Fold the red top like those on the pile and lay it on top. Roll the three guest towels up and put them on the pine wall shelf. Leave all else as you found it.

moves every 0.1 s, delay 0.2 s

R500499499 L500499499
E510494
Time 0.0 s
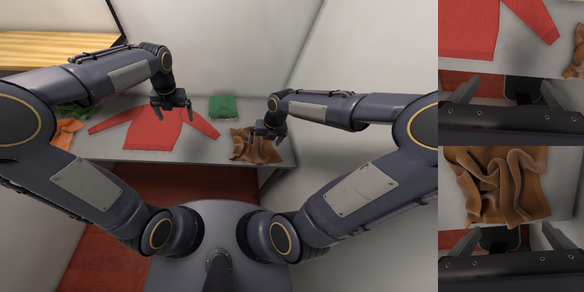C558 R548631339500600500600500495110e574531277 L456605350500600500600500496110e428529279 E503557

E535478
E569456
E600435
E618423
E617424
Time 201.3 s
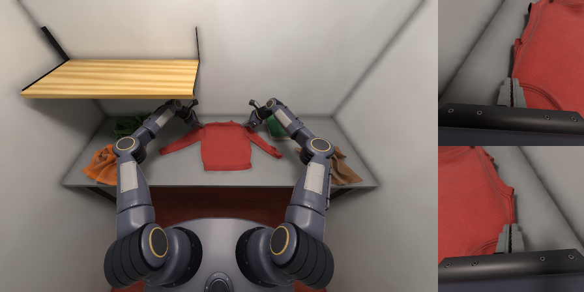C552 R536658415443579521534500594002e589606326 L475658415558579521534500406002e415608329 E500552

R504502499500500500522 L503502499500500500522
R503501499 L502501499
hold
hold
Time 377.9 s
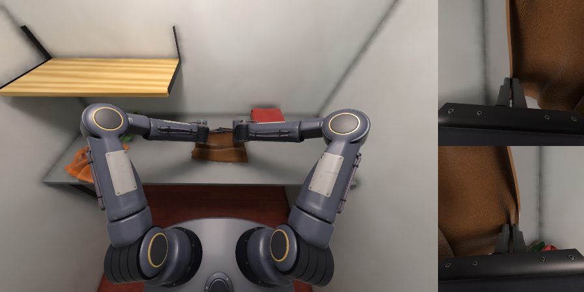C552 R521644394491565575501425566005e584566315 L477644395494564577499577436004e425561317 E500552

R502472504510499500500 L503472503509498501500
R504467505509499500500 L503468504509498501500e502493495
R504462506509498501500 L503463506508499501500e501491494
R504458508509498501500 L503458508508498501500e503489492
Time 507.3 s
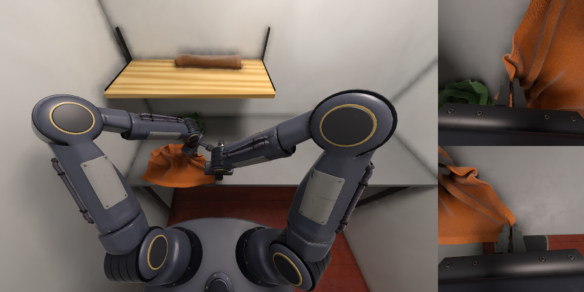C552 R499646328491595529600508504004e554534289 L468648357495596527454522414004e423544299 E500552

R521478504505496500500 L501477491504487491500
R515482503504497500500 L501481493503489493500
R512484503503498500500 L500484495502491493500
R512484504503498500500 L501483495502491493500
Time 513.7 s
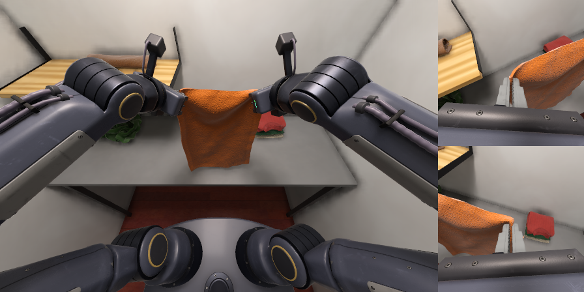C552 R528557343486555582593479530004e583534234 L470557343518555582587530461004e423533227 E500552

R500500497 L500500497
R504501484499502499500 L499501484499498501500
R508502470498503498500 L498502470498497501500
R509503466498504497500 L498503466498496502500
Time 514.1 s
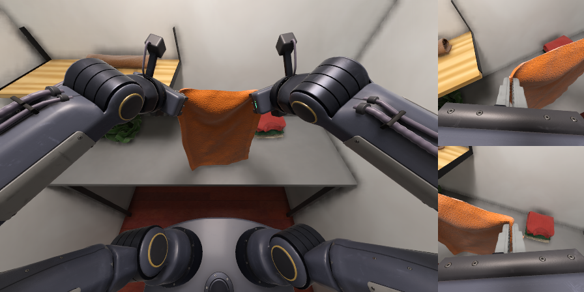C552 R528558341487556582593479529004e584535232 L470557341517556581587530462004e424533224 E500552

R508505473498505496500 L498506473497496502500
R507508484497505496500 L499509485497495502500
R506511493497505496500 L498511493497495502500
R504516503497505496500 L498516503497495503500
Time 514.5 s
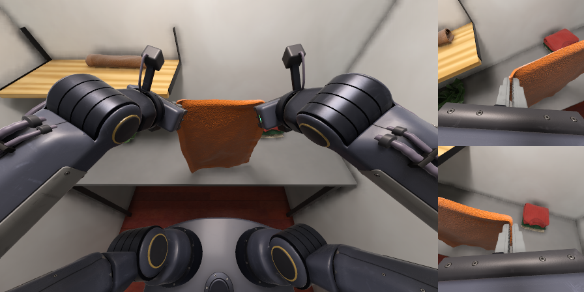C552 R531560330494559580594476525004e586538226 L470560330511559580589531466004e425537216 E500552

R502520513497506496500 L497520513497495503500
R502526523497506496500 L497526523497495503500
R502530528498505496500 L497530528497495502500
R503532530498504497500 L497532530498496502500
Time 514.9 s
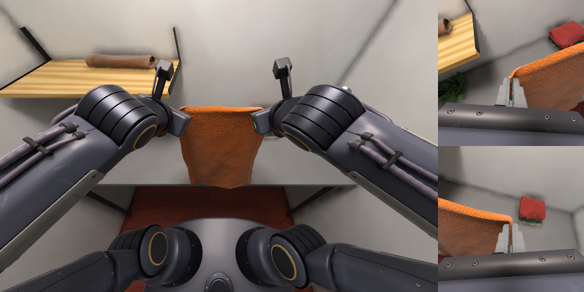C552 R531569336502562578594472520004e583535231 L470569336504562578589533469004e427534221 E500552

R503531530498504497500 L497531530498497502500
R503531530498504497500 L497532530498497502500
R502531531499504497500 L497533531498496502500
R502533533499503498500 L497533532
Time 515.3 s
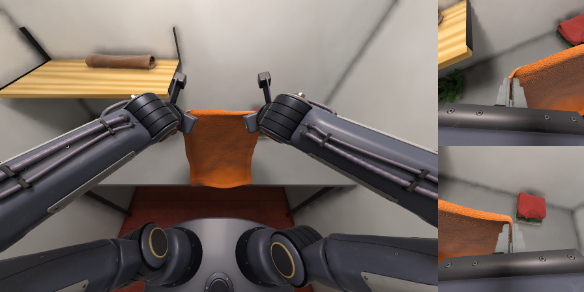C552 R531581347508564576594469517004e580531244 L470582348500565576590534471004e426529237 E500552

R502534534499503498500 L496532534499497501500
R503534535499503498500 L497533535499497501500
R503534535499504498500 L498534536500497502500
R504535536499504498500 L498535536500497502500
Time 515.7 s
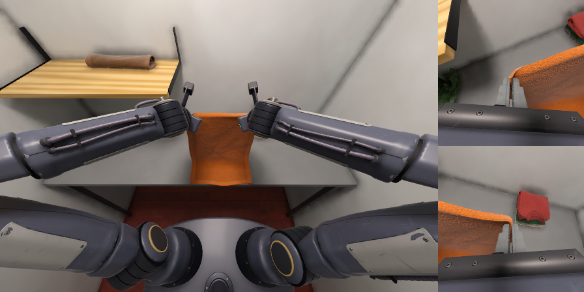C552 R531595361511565575593467515004e577530261 L470595361497566575590534473004e413535267 E500552

R504535536499503498500 L497535536499497502500
R503535537499502498500 L497535537499497502500
R503535537499503498500 L497535537499497502500
R504535536500503498500 L497535536
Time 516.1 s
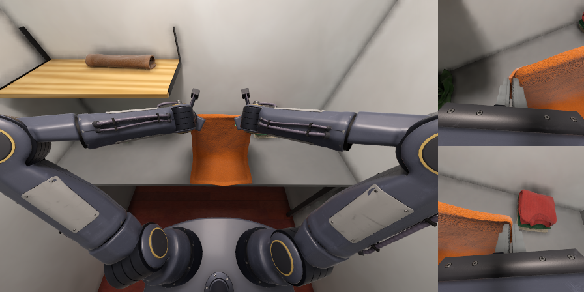C552 R531607374514566574593466513004e572533280 L470607374495567574590536475004e411544289 E500552

R504535536500503498500 L497535536500497501500e504529540
R504534536500502498500 L497535536500497501500e506531538
R504533536499502498500 L497534536499498502500e508530534
R504533535499503498500 L497532535499498502500e509529531
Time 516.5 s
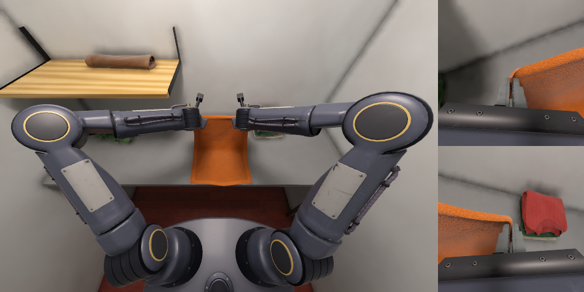C552 R531623390517567573592464511004e567541297 L470623390492568573590536477004e413555305 E500552

R504533535 L497532535
R504532534500502498500 L497533534500498501500
R504530532500502498500 L497531532500498502500
R504529531 L497529530
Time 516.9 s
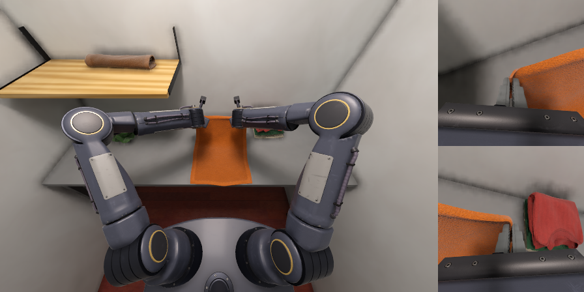C552 R531636404520567571592462510004e562551311 L470636404490568572590537477004e417566316 E500552

R504529531500502498500 L496528530500498501500
R504526528500502498500 L496527529500498501500
R504526527 L497526528e513530518
R505524526500502499500 L497525526500498502500
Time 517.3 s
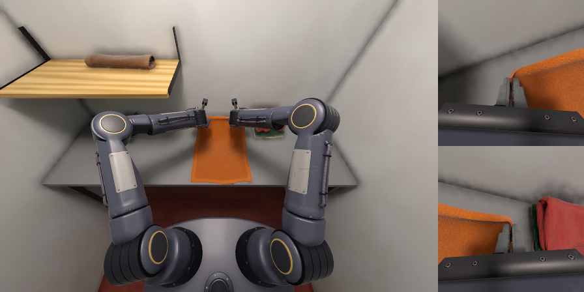C552 R531647416522567571592461509004e558562321 L470647416489569572590538478004e422576324 E500552

R504524526 L496524525
R504522524500502498500 L496523524500498501500
R504521522 L496521522
R504514514 L497514514
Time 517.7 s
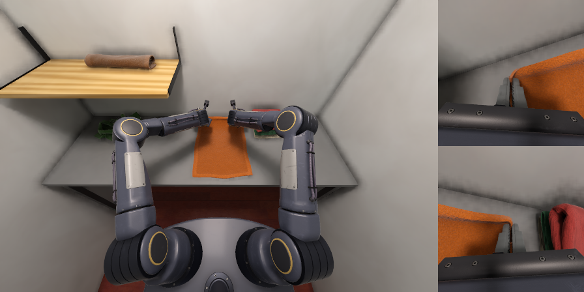C552 R531656426523568570591460508004e554574328 L471656426488569571590538479004e427586330 E500552

hold
R505500500
L496501500
hold
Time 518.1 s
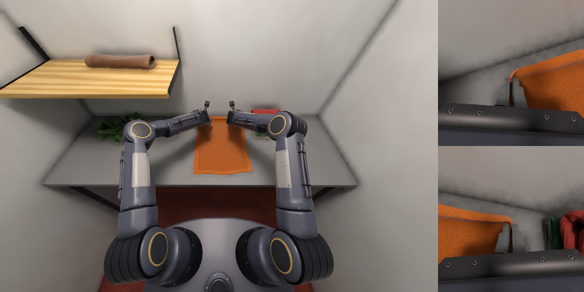C552 R531658429523567570591460508004e552578330 L471658429488569572590538479004e430590331 E500552

hold
R503499502 L497500504
R502498504 L498498508
R502498504 L498498509
